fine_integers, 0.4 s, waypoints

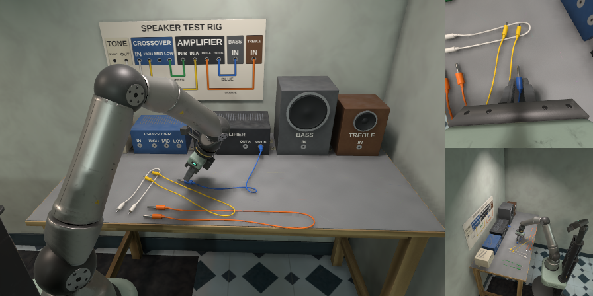R 475 -194 837, 16 47 -87, 95 -32 0, 18. Base. Camera -379 -356 1431, 87 5 -49, 4 -100 -3
47528,-19363,83661,-22517,-16223,-6013,1763,0,0,0

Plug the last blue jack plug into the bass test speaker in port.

47497,-19365,81638,-22464,-16276,-6001,1763,1,-4,1
